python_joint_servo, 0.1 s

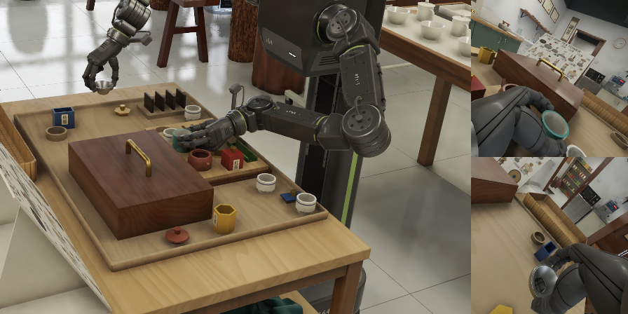R joints 110 35 -122 99 66 -48 69, 594 -123 899, 0 0 -100, 99 16 0, 48, tips 12 8 104, 20 69 106, 5 68 105, -8 35 47, -18 35 43. L joints 40 58 -78 131 -27 -72 170, 495 159 865, 74 -59 -33, -62 -78 -1, 48, tips 12 -10 105, 20 -70 105, 6 -70 106, -8 -35 48, -18 -35 43. Torso joints 643. Base. Camera 1219 1521 1614, -48 -75 -46, -86 50 9
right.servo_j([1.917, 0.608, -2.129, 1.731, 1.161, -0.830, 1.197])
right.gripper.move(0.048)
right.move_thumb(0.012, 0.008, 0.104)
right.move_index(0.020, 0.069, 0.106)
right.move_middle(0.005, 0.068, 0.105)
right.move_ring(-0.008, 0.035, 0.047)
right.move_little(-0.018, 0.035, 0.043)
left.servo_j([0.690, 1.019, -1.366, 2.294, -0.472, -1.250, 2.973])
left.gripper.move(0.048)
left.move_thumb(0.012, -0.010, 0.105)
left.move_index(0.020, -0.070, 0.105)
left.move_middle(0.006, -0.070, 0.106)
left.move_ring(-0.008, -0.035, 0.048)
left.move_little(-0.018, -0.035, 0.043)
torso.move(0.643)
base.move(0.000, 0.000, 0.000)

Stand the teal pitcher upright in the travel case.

right.gripper.move(0.033)
right.move_thumb(0.013, 0.018, 0.104)
right.move_index(0.020, 0.064, 0.105)
right.move_middle(0.005, 0.063, 0.104)
left.servo_j([0.685, 1.024, -1.349, 2.305, -0.460, -1.250, 2.961])
left.gripper.move(0.056)
left.move_thumb(0.012, -0.006, 0.105)
left.move_index(0.020, -0.074, 0.105)
left.move_middle(0.006, -0.074, 0.106)
left.move_ring(-0.008, -0.033, 0.050)
left.move_little(-0.018, -0.034, 0.046)
